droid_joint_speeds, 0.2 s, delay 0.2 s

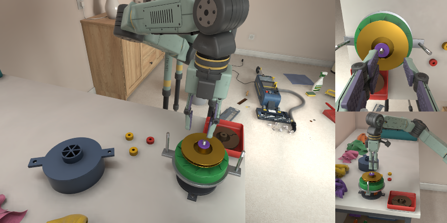R joints 31 116 -78 84 -65 103 -125, 730 144 185, 0 0 -100, 6 -100 0, 41. Torso joints 513. Base. Camera 1104 176 489, -77 -23 -59, -32 95 4

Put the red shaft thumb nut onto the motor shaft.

[0.79, -0.25, 0.12, 0.73, -0.05, -0.13, -0.42, 0.66, 0.004, 0.000, 0.000, 0.00]
